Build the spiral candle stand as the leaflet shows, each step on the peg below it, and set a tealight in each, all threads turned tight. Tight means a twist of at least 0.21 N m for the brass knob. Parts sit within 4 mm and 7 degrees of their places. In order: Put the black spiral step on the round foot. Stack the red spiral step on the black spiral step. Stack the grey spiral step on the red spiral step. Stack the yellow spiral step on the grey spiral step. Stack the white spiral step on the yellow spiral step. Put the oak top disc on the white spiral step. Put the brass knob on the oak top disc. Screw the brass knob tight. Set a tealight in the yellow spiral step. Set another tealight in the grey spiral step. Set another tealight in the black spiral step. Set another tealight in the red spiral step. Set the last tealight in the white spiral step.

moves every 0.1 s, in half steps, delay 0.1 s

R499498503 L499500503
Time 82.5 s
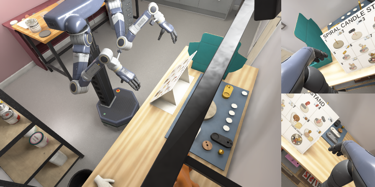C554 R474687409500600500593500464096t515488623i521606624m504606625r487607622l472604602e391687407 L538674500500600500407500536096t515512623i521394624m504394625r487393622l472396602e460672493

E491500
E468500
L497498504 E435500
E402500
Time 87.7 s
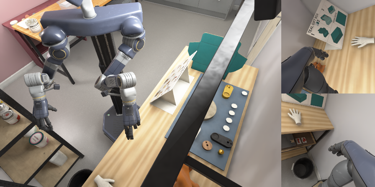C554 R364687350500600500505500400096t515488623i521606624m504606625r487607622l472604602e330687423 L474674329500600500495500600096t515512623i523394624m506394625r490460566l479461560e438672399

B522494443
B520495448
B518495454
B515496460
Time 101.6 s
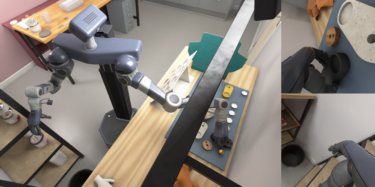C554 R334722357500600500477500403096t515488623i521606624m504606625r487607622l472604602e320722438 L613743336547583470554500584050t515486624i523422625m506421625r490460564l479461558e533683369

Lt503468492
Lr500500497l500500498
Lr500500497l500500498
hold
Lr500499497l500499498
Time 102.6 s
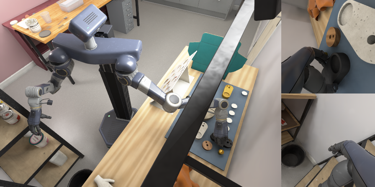C554 R334722357500600500477500403096t515488623i521606624m504606625r487607622l472604602e320722438 L613743336547583470554500584049t515486624i524422625m506421625r490459557l479459552e533683369

L497482503r500498499
L494464502500494500500
L484450502500480500500e468470444
L469444504500464500500e442468418
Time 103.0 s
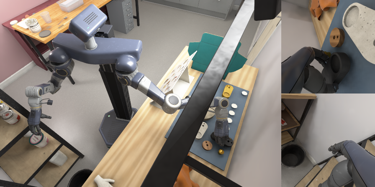C554 R334722357500600500477500403096t515488623i521606624m504606625r487607622l472604602e320722438 L612739337548583472551500586049t516486624i524422625m506421625r490457556l478458551e532681367

L458452504500452500500
L454466504500442500500
L453474507500438500500
L454476509500438500500e397488439
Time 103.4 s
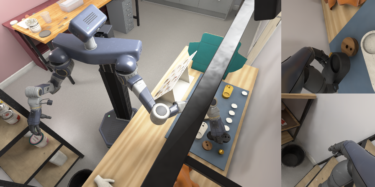C554 R334722357500600500477500403096t515488623i521606624m504606625r487607622l472604602e319722438 L604730338555583492515500599049t516486625i524422625m506421625r490457556l478458551e515677348

L455476506500440500500e397482450
L455476506500440500500e399480460
L455476506500438500500e405478470
L455476506503438501500t500468492m500516496e406476478
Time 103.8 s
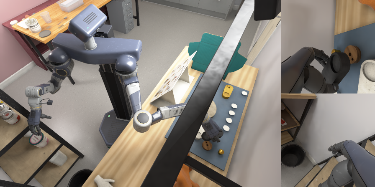C554 R334722357500600500477500403096t515488623i521606624m504606625r487607622l472604602e320722438 L594726340553583517469501595049t516486625i524422625m506421625r490457556l478458551e492673337

L457476507503438501500e416464485
L460476508502440499500e429460491
Re499500498 L463478505502444499500e440480497
L467478503501448497500e452512500
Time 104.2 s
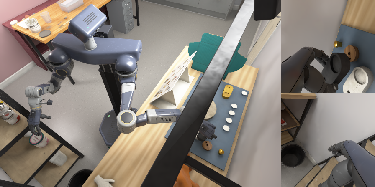C554 R334722357500600500477500403096t515488623i521606624m504606625r487607622l472604602e320722438 L585723342541584537434499575049t515486624i524422625m506421625r490457556l478458551e474666334

L467476505501446497500e458536503
L464476507500442500500
L463476509502438499500
L463476511502438499500
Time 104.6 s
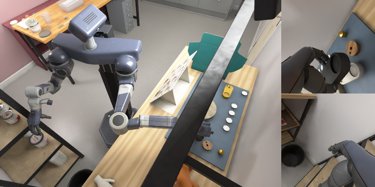C554 R334722357500600500477500403096t515488623i521606624m504606625r487607622l472604602e320722438 L575718344520584551407500536049t515486624i524422625m507421625r490457556l478458551e465672334

L463476511502438499500
L462476512503438501500e523506499
L462476512501438502500e532496498
L462476512500438500500e538492497
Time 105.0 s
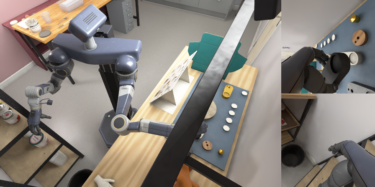C554 R334722357500600500477500403096t515488623i521606624m504606625r487607622l472604602e320722438 L566713346494583555400500490049t515486624i524422625m507421625r490457556l478458551e467678335

L462478514503438501500e542486497
L463476515501438502500e540478498
L467478514501448502500
L474484511501460502500
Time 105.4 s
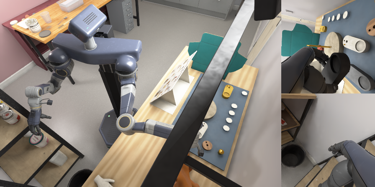C554 R334722357500600500477500403096t515488623i521606624m504606625r487607622l472604602e320722438 L558709347473584548413500451049t515486624i524422625m507421625r490457556l478458551e474675335

L485488506501476502500
L493492505501490502500
hold
Lt502468492
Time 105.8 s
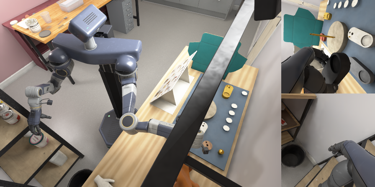C554 R334722357500600500477500403096t515488623i521606624m504606625r487607622l472604602e320722438 L553707349464583542424500435049t515486624i524422625m507421625r490457556l478458551e478674335

L501498502
hold
R499498503
R499492503e500492500 L499490503e500490500
R499482503e500480500 L499478503e500478500
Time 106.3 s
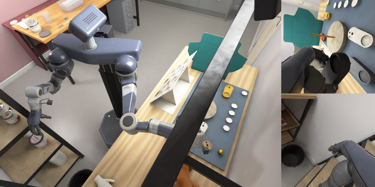C554 R334722357500600500477500403096t515488623i521606624m504606625r487607622l472604602e319722438 L554707349463583542424500435049t515486624i524422625m507421625r490457556l478458551e479674335

R499470503e500468500 L499466503e500466500
R499458503e497460497 L499456503e500460500
R499448503e492452492 L499448503e502456499
R499448503e492452492 L499446503e502454499
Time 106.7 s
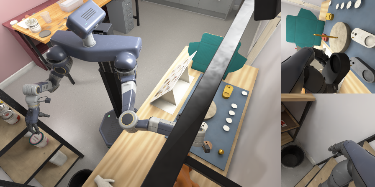C554 R334715357500600500477500403096t515488623i521606624m504606625r487607622l472604602e319715438 L554701349464583542424500435049t515486624i524422625m507421625r490457556l478458551e478667335

R499456503e496456495 L499452503e502456499
R499464503e500462500 L499460503e500462500
R499462503e502462499 L499460503e500462500
R499460503e501460497 L501456502e502460499
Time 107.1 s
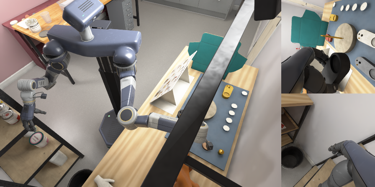C554 R334705357500600500477500403096t515488623i521606624m504606625r487607622l472604602e318705437 L554691349463583542424500435049t515486624i524422625m507421625r490457556l478458551e478658335

R499458503e499458498 L499456503e502458499
R499458503e499458498 L499456503e500458500
R499460503e500458500 L499456503e500458500
R499462503e502460499 L499458503e500460500
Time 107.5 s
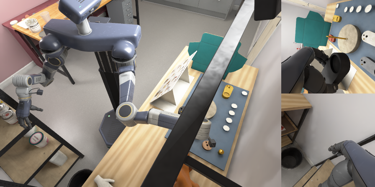C554 R334696357500600500477500403096t515488623i521606624m504606625r487607622l472604602e318696437 L554682349463583542424500435049t515486624i524422625m507421625r490457556l478458551e478649335

R499460503e499460498 L499458503e500460500
R499460503e499460498 L499458503t503468492e502460499
R499460503e499460498 L499458503e502460499
R499460503e499460498 L499458503e502460499
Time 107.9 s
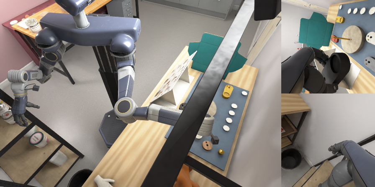C554 R334688357500600500477500403096t515488623i521606624m504606625r487607622l472604602e318687437 L554674349464583542424500435049t515486624i524422625m507421625r490457556l478458551e478640335

R500464504e503464501 L499464503e500462500
R500476504e509470507 L499474503e500468500
R499488503e509484505 L499486503
hold
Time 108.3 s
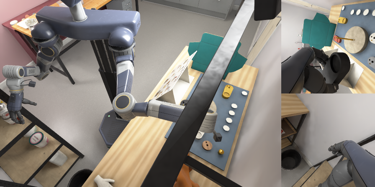C554 R334680357500600500477500403096t515488623i521606624m504606625r487607622l472604602e319680438 L554666348464583542424500435049t516486625i524422625m507421625r490457556l478458551e478632335

L499496503
hold
hold
hold
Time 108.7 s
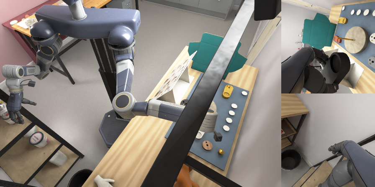C554 R334680357500600500477500403096t515488623i521606624m504606625r487607622l472604602e320679438 L554665348464583542424500435049t517486625i524422625m507421625r490457556l478458551e478631335

B497501500
B489504500
B478508500
B468512500
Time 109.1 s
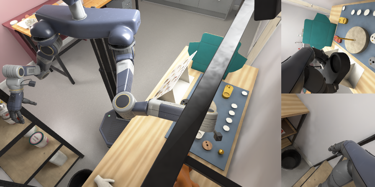C554 R334680358500600501477501403096t515488623i521606624m504606625r487607622l472604602e321679440 L554665349464583543424500435049t517486625i524422625m507421625r490457556l478458551e479631336

B459516500
Lt501467492 B451519500
B446521500
B442522500
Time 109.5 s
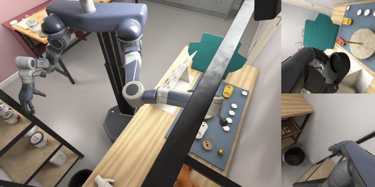C554 R343680372500600500477500403096t515488623i521606624m504606625r487607622l472604602e331680456 L563665363464583542424500435049t517486625i524422625m507421625r490457556l478458551e490631352

B440522500
B439523499
B441523499
B443521500
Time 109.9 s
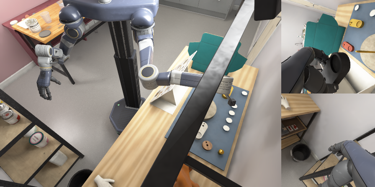C554 R361679398500600500477500403096t515488623i521606624m504606625r487607622l472604602e347679479 L581665389464583542424500435049t516486625i524422625m507421625r490457556l478458551e505631375

B448519500
B455517500
B463515500
B471511500
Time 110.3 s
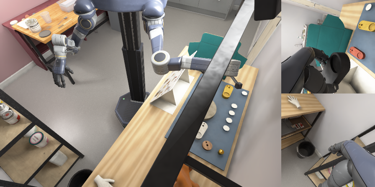C554 R375679419500600500477500403096t515488623i521606624m504606625r487607622l472604602e360679499 L595665410463583542424500435049t516486625i524422625m507421625r490457556l478458551e519631396

Lt500467492 B481507500
B492503500
hold
hold
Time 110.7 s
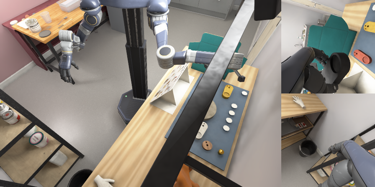C554 R380679427500600500477500403096t515488623i521606624m504606625r487607622l472604602e366679507 L600665418463583542424500435049t515486625i524422625m507421625r490457556l478458551e524631404

hold
hold
hold
hold
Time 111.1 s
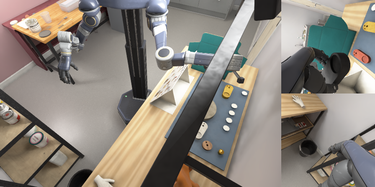C554 R379680426500600500477501403096t515488623i521606624m504606625r487607622l472604602e366679507 L599665416464583543424500435049t515486625i524422625m507421625r490457556l478458551e524631403

hold
hold
L486512504500488500500
L476530510500472500500
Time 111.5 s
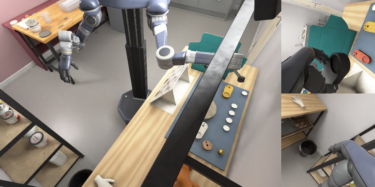C554 R380679426500600500477500403096t515488623i521606624m504606625r487607622l472604602e366679507 L600665417464583542424500435049t515486625i524422625m507421625r490457556l478458551e524631403

L468550516500458500500
L458562518500446500500e519508503
L455564517500440500500e520480500
L455556512500440500500e526468500
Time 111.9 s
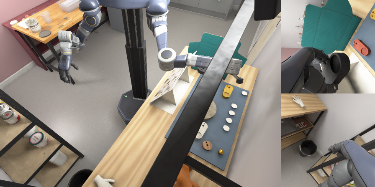C554 R380679426500600500477500403096t515488623i521606624m504606625r487607622l472604602e366679507 L593674419455583533442500418049t515486625i524422625m507421625r490457556l478458551e527635404

L459544506500438500500e536462502
L465534504500438500500e545454505
L474524500500440500500e552446511
L481516497500440500500e555444516
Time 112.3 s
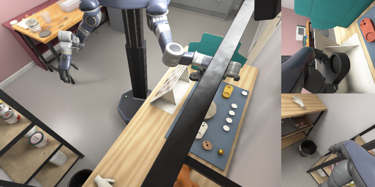C554 R380680426500600500477500403096t515488623i521606624m504606625r487607622l472604602e366679507 L583687419444583505491501400049t515486625i524422625m507421626r490457556l478458551e534626405

L489508494500440500500e553458519
L495502489500440500500e550470520
L505500485500440500500e556474524
L515500483500440500500e553476528
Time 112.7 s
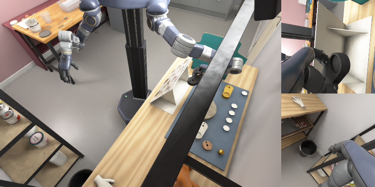C554 R380679426500600500477500403096t515488623i521606624m504606625r487607622l472604602e366679507 L580690416448583480536501407049t515486625i524422625m507421626r490457556l478458551e545617408

L523500482498438501500t502468492e551486528
L530500479498438501500e547492528
L537500480500440500500e547496528
L543500480500442500500e542498528
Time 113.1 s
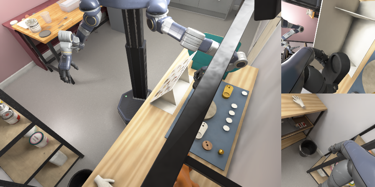C554 R380679426500600500477500403096t515488623i521606624m504606625r487607622l472604602e366679507 L585691410462583459575501434049t515486624i524422625m507421626r490457556l478458551e557613414

L542508480498446501500e535500527
L537516485498454501500e526506521
L522520491499472498500e518508512
L507518497499488498500
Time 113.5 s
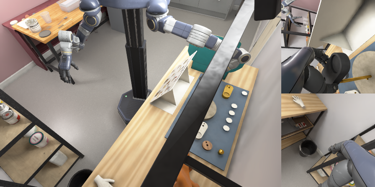C554 R380679426500600500477500403096t515488623i521606624m504606625r487607622l472604602e366679507 L594693406478582448594502465049t515486624i524422625m507421626r490457556l478458551e565614420

L501508502
hold
hold
L497498503
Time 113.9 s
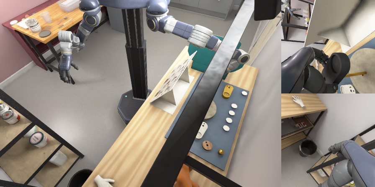C554 R380679426500600500477500403096t515488623i521606624m504606625r487607622l472604602e366679508 L597696404484582446596502474049t515486624i524422625m507421626r490457556l478458551e566615421

hold
hold
L499498503500498500500
L497502503t503467492
L498504505
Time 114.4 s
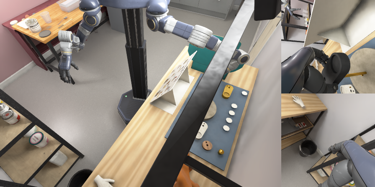C554 R380679426500600500477500403096t515488623i521606624m504606625r487607622l472604602e366679508 L597697404484582446597502474049t515486624i524422625m507421626r490457556l478458551e566615421

L498506505
L497506503
L499506503
L499506503
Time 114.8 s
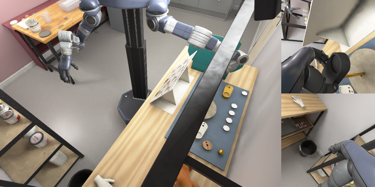C554 R380679426500600500477500403096t515488623i521606624m504606625r487607622l472604602e366679508 L597699405484583446597502474049t516486625i524422625m507421625r490457556l478458551e566617421

L499506503
L499506503
L497506503
L497506503
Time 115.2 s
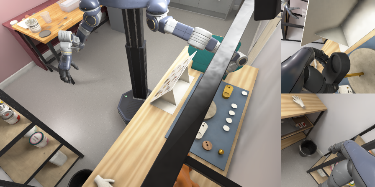C554 R380679426500600500477500403096t515488623i521606624m504606625r487607622l472604602e366679508 L597701404484583446597502474049t516486625i524422625m507421625r490457556l478458551e567618421

L499504503
L499502503
hold
hold
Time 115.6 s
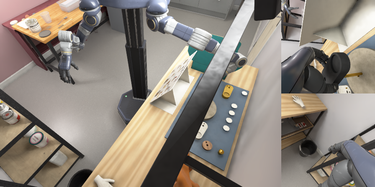C554 R380679426500600500477500403096t515488623i521606624m504606625r487607622l472604602e366679508 L597702404484583446597502474049t516486625i524422625m507421625r490457556l478458551e567619421

hold
L498512505
L500528504
L499546503e510532509
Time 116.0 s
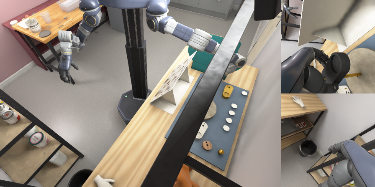C554 R380679426500600500477500403096t515488623i521606624m504606625r487607622l472604602e366679508 L597705405484583446597502474049t516486625i524422625m507421625r490457556l478458551e567620421

L499560503e514540513
L499566503e513546516
L499566503e508558514
L499566503t501467491e502564514
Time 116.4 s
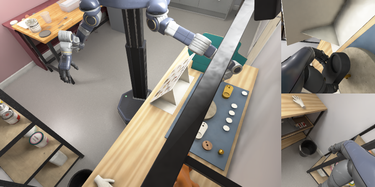C554 R380679426500600500477500403096t515488623i521606624m504606625r487607622l472604602e366679507 L597719404484583446597502474049t516486625i524422625m507421625r490457556l478458551e570629424

L499564503
L499552503
L499538503
L499522503
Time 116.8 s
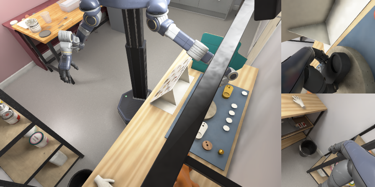C554 R380679426500600500477500403096t515488623i521606624m504606625r487607622l472604602e366679507 L597732404484583446597502474049t516485624i524422625m507421626r490457556l478458551e571642428

L499512503e495520504
hold
hold
R499500503
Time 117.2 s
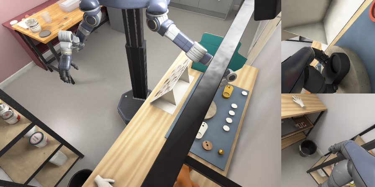C554 R380679426500600500477500403096t515488623i521606624m504606625r487607622l472604602e366679507 L597735405484583446597502474049t515485624i524422625m507421626r490457556l478458551e571647430

hold
L499500503t502475495i498513498m500513497
Lt500492499i499504499m500504499
Lt500501500i500499500m500499500
Lt500502500i501498500m500498500
Lt500503500i500497500m500497500
Lt500503500i500496500m500496500
